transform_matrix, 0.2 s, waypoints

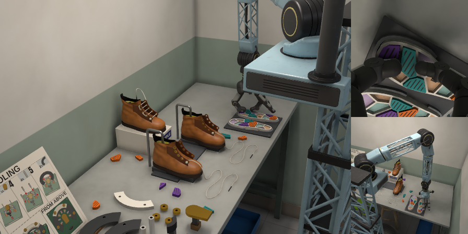R 423 -400 32, -3 -5 -100, -84 -54 5, 18, tips 0 -23 157, 30 112 167, 0 18 161, -30 117 163. Camera -323 1329 945, 51 -74 -45, -83 -55 -3
matrix: 0.546 -0.837 -0.027 0.423 -0.837 -0.545 -0.047 -0.400 0.024 0.049 -0.999 0.032; gripper: 0.018; thumb: 0.000 -0.023 0.157; index: 0.030 0.112 0.167; middle: 0.000 0.018 0.161; ring: -0.030 0.117 0.163

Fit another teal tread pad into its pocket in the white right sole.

matrix: 0.546 -0.837 -0.029 0.423 -0.837 -0.545 -0.048 -0.400 0.024 0.050 -0.998 0.033; gripper: 0.021; thumb: 0.000 -0.024 0.158; middle: 0.000 0.020 0.161; ring: -0.030 0.117 0.164
